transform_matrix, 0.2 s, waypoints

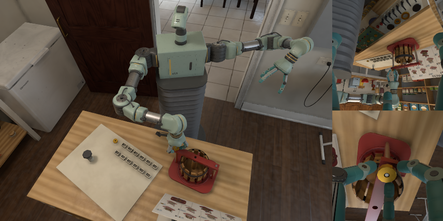R 535 -80 223, 0 0 -100, -70 72 0, 37, tips 0 -28 146, 23 12 146, -21 15 145. L 257 467 362, 22 -54 -82, 65 71 -29, 142, tips 0 82 147, 71 -41 147, -71 -41 147. Base. Camera 1046 -132 1279, -58 1 -81, 8 100 -4
right matrix: -0.716 -0.698 -0.003 0.535 -0.698 0.716 -0.004 -0.080 0.005 -0.001 -1.000 0.223; gripper: 0.037; thumb: 0.000 -0.028 0.146; index: 0.023 0.012 0.146; middle: -0.021 0.015 0.145
left matrix: -0.731 0.646 0.219 0.257 0.463 0.706 -0.536 0.467 -0.501 -0.290 -0.815 0.362; gripper: 0.142; thumb: 0.000 0.082 0.147; index: 0.071 -0.041 0.147; middle: -0.071 -0.041 0.147
base: 0.000 0.000 0.000

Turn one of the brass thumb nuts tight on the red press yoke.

right matrix: -0.704 -0.710 -0.004 0.533 -0.710 0.704 -0.005 -0.085 0.007 -0.001 -1.000 0.241; gripper: 0.043; thumb: 0.000 -0.029 0.146; index: 0.026 0.015 0.146; middle: -0.026 0.015 0.147
left matrix: -0.731 0.646 0.219 0.257 0.464 0.706 -0.535 0.467 -0.500 -0.290 -0.816 0.362
